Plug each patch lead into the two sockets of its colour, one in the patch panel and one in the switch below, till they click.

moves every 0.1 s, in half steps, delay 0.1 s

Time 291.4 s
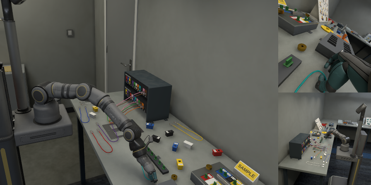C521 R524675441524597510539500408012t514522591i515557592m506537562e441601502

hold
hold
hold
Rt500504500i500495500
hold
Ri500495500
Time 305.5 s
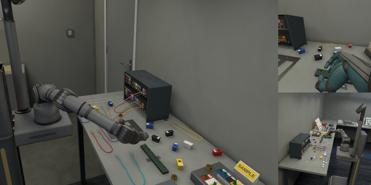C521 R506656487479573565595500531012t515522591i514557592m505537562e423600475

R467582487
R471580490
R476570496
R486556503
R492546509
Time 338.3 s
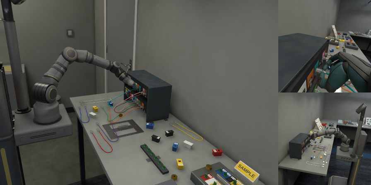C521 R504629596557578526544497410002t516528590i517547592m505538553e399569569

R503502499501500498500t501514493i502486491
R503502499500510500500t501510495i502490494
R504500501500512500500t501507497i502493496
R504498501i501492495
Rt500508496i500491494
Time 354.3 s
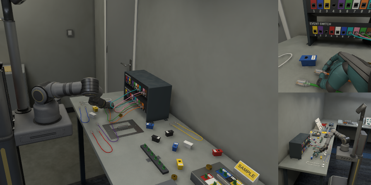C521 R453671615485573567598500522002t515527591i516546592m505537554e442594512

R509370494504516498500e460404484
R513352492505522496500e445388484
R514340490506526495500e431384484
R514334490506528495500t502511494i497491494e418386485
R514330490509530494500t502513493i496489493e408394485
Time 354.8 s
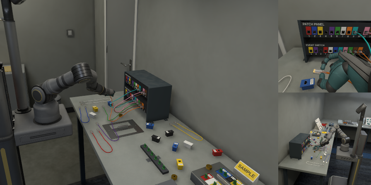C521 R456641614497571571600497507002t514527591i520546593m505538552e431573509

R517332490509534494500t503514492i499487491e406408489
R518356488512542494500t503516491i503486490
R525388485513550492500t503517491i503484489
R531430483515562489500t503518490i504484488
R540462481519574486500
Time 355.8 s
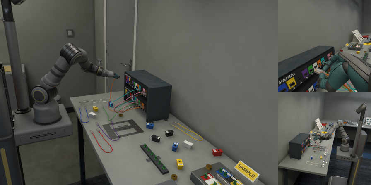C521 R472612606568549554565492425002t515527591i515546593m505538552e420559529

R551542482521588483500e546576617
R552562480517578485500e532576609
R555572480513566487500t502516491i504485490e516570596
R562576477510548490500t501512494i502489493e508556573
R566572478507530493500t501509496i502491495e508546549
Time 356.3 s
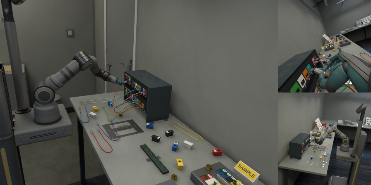C521 R484623601592537516518499402002t515527591i516546593m505538552e427574550

R558556479
R543538483t501511495i501490494
R524522490t501510495i500491494
R512508494t501509496
hold
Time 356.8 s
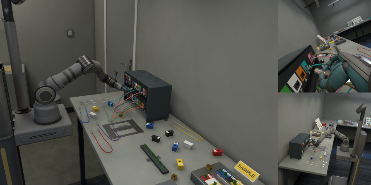C521 R492631598593535511512501401002t515527591i517546593m505538552e428578553

hold
hold
R517500507
R531498514
R542500519499502502500
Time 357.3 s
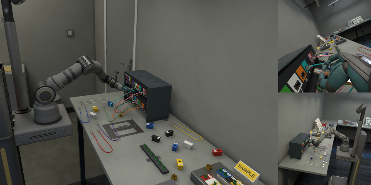C521 R493631599593535511512501401002t515527591i517546593m505538552e428579553

R542498519
R533500515
R523498509502500501500
R514498505
hold
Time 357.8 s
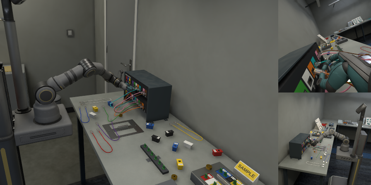C521 R500631602593536510511501401002t515527591i517546593m505538552e429584556

R503498499498498511500
R501498498496496524500t501510495i500490494
R501496498493496539500t501509496i500491495
R501492498492498550500
R501490498490498554500
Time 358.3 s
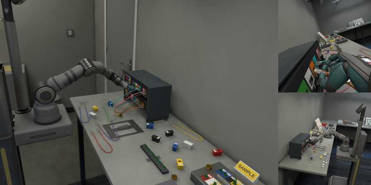C521 R500631602585552510512499401002t515527591i518546593m505538552e430582555

R503488499490498554500t501510495i500490494
R503490499492498543500t501512494i500489492
R504490501495496533500t502513493i501487491
R503490499497488522500t501509496i502491495
R504490501497480515500
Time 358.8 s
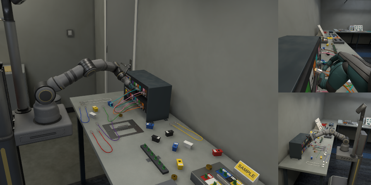C521 R500630602567574508514498401002t515527591i516546593m505538552e430583555

R507492497498468506500t501510495i502490494
R507496497501458498500t501509496i500491494
R503498495502456494500
R505498493502462494500t501510495i502490493
R502500497502474497500t501511495i497488492
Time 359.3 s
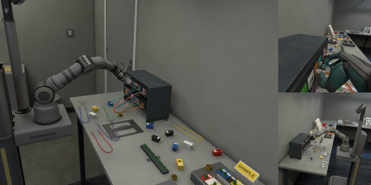C521 R501629602562575524539498408001t514528591i521546593m505538552e430574545

R504502498501486498500t502512494i497487492
R504504498500500500500t503514493i500485490
R503506499500510500500t504516491i502484488
R503506499t505518489i503483487
R504504498502508501500
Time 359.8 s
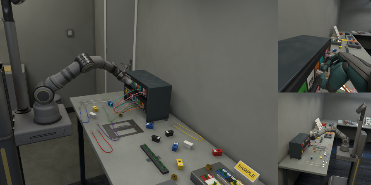C521 R501628602562574526541497409002t513528591i516547593m505538552e430574544

hold
hold
hold
R504506498492506497500t505515492i503486490
R504508501483508493500t505512494i502488492
R506506499480510491500t505511495i502489493
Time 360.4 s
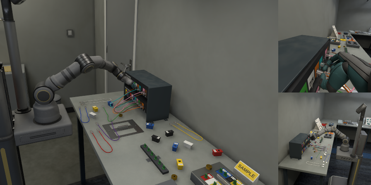C521 R501628602563574524540496408002t513527591i515547593m505538552e430575546

R506506499480510491500t504509496i502491495
R508504498t503508497
R508504498t503507497i501492495
R510504500
R510504500498502499500t502506498
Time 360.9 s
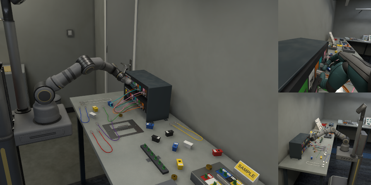C521 R501628602567573513535485408002t514527590i515547593m505538552e429578550

Ri501493496
hold
Rt503506499m500500501
hold
Rt503510497i502490494m500500502
R512504501t504515494i504485490
R513504502t504518492i504483488
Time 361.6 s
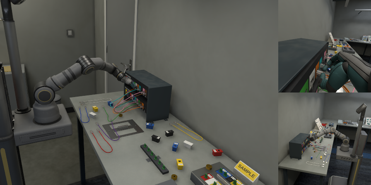C521 R502628602567573513535484408002t513527590i515547593m505538554e429578551

R517506504i504482487m500500499
R518506505
R518508505
R517510504
hold
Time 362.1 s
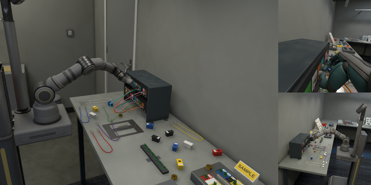C521 R503628603568573513535484408002t514528590i515547593m505538553e430579552

hold
hold
R506508499
R501506496
R498506496
hold
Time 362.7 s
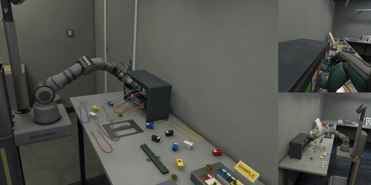C521 R503628603568573513535484408002t514528590i516547593m505538553e430578551

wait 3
R504506498t503513494i503486490
Rt501504498i501495497
Rt500499500i500501500
Rt500498500
Rt500498500i500503500
Rt500497500i500504500
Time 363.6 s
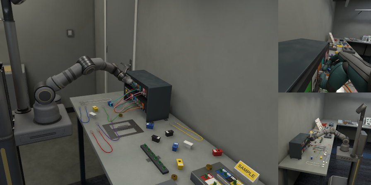C521 R503628603567573513535484408003t514527590i516547593m505538553e430579551

Rt500494500i499508499m500500501
Rt500496500i498509499m500499505
Rt500499500i498508499m500498506
Rt500502500m500499506
Rt501502500i499504500m500500505
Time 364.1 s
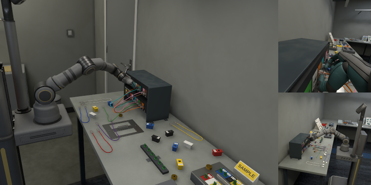C521 R503628603568573512534484408011t514522590i515555591m505536557e430579551

hold
Ri499502501
hold
Ri499501502
Ri499500502
hold
R501502498500498500500
R498506499501496498500
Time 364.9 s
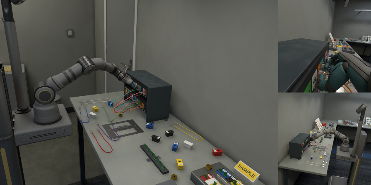C521 R503628602568573512534484407009t515524590i514555592m505536562e430579551

R498506499501494498500i500500501m500500501
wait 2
Ri499500501
hold
Rt500504500i500495500
Ri501494499
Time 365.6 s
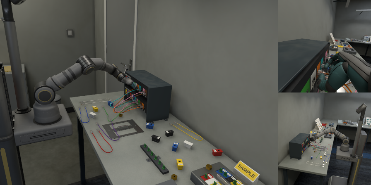C521 R502628602568572514536483408009t515524590i514555592m505536563e429578550

hold
Rt500502500i501495500
Rt499497500i500495500
Ri500495500
Rt500497500i501494499
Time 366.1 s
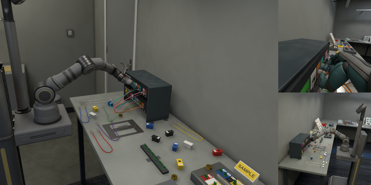C521 R502628602568572514536483408004t515526590i515549592m505536563e429578550

Ri501494499
Rt501500500i500499499
Rt501507498i501495497m500500498
Rt501513495i502490493m500500497
Rt502516492i503486490
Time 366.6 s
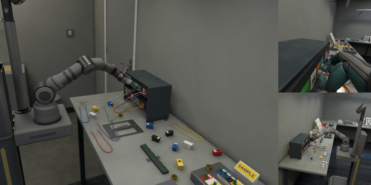C521 R502629602568572514536483408003t515525590i516546591m505536562e429578550

Rt501515492m500500497
Rt501517491i503485490m500500497
hold
Rm500500497
Ri503484489
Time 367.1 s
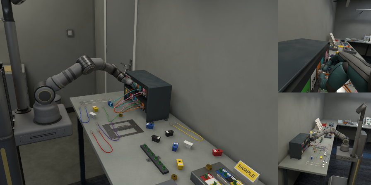C521 R503628602568572514536484408002t515526591i516546592m506536557e429578550

hold
Rt502519489i504482487m500500498
R503506502t502521487i504480484m500500498
R507506505t503522486i505479483
R511508505m500501498
R514510507
R516510509
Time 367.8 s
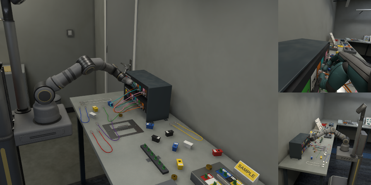C521 R503628602568572514536484408002t515527591i516546592m506537553e430578551

hold
hold
hold
R506508502
R498506499e504498491
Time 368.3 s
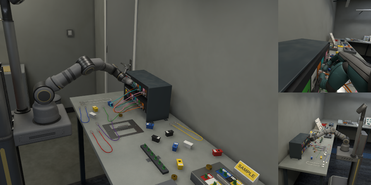C521 R503628603568572514536484408003t515527591i515546592m506537553e430579551

R497504498
R497504498
R497504498500500500500
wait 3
R500506500t502521487i504481485
R502506501t501516491i503485489
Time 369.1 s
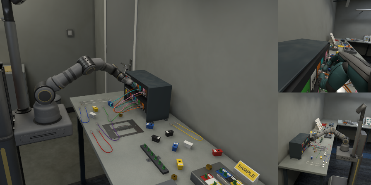C521 R503628602568572514536484408002t515527591i516546592m506537553e430578550

Rt500506497i501494497
Rt500499500i499500500
Rt500498500i500501500
Rt500497500i500502500
R500504500t500497500i500503500
Rt500495500i499508500m500500501
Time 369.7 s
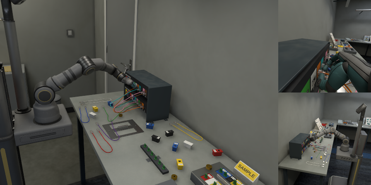C521 R502629602568572514536483408006t515524591i516547592m506537553e430578550

Rt500498500i499510500m500499505
Rt499501500i498510500m500500506
Ri498508500m500500505
Rm500500505
Rt500501500
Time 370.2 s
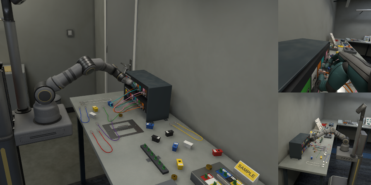C521 R502629603568572514537483408010t514523591i515556590m506537560e430578550

Rt500501500m500500503
Ri499503502
Ri499502502
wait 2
R495490494i499502502
R484476491t500498500i499504502
R466458486502498501500
R448446481502494501500i500501500
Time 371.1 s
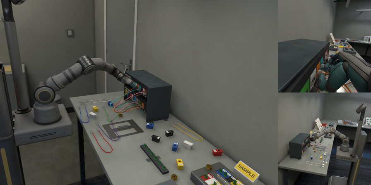C521 R501627602568572514537483408011t514524591i514558593m506537562e429576549

R438448474501478503500i500498499
R435456470502460504500
R445472470503440507500
R459486472503424509500
R469496474503414509500e409426399
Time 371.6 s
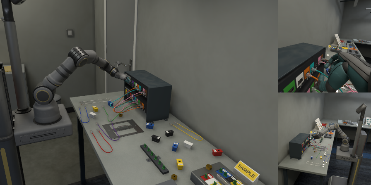C521 R490618598561573531557486419012t514522591i514557592m506537562e418558532

R475500476502410511500
R476502479502408511500
R476502481502408511500
R476504481504406512500
R478502483504404512500
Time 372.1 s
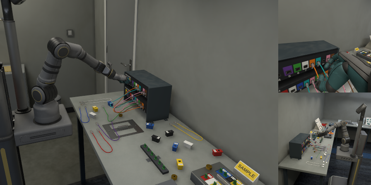C521 R483618595527575561595492468012t514522591i514557592m506537562e400549520

R482500483506408512500
R484498484505416511500
R489498485504434508500
R492500490503454507500
R496500495502474504500
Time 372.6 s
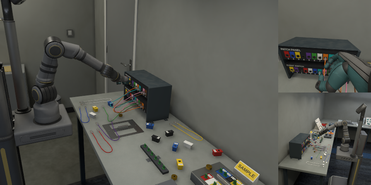C521 R478618592484574566597499525012t514522591i514557592m506537562e402550516

hold
hold
hold
hold
B500502500
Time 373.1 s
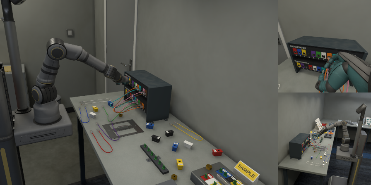C521 R477618592478573565595500533012t514522591i514557592m506537562e404550515

B500508500
B499518500
B498528500
B498537500
B498544500
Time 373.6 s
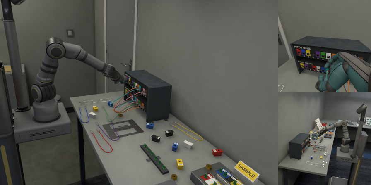C521 R472618601478573565595500532012t514522591i514557592m506537562e398550524

B498551500
B497558500
B496564501
B496568501
B497570500
